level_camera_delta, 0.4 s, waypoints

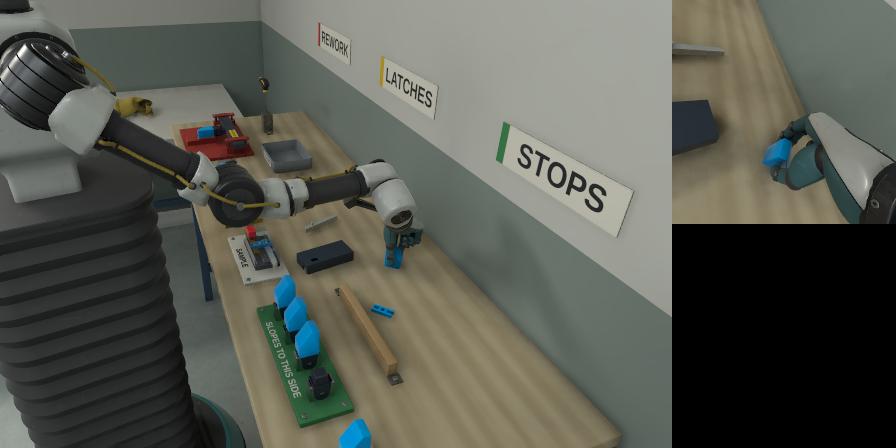R 151 681 980, 0 100 0, 38 0 92, 29, tips 15 24 125, 24 68 126, 7 68 125, -10 40 66, -21 39 60. Base. Camera 710, 1 52 85, 100 -2 0

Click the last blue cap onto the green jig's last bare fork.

R500500500500500500482t503528490i498487495m499488495r500500495l501501496
